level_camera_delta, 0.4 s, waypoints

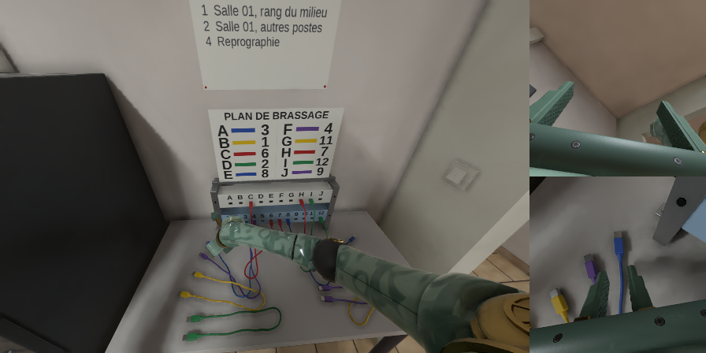R -193 601 444, -47 82 34, 59 0 81, 24. L -390 166 -78, 13 -99 6, 78 6 -63, 110. Base. Head -25 32. Camera 1467, 0 53 85, 100 0 0

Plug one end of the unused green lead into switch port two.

R500474491500499500500 L500500500 B500500500
